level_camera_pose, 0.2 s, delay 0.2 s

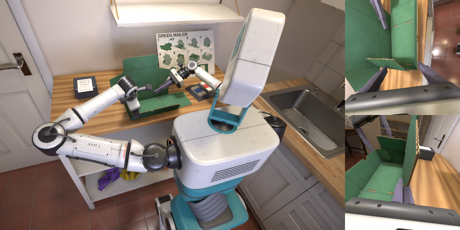R -30 717 905, -80 46 -37, -42 0 91, 2. L -144 671 714, -6 86 51, 48 47 -74, 110. Base. Camera 767, 7 71 70, 100 -9 0
R492679476420546463458500591002 L464668429494586551548547426110 B500500500

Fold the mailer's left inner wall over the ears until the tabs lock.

R492680476420547463458500591000 L466668437489592537545538419100
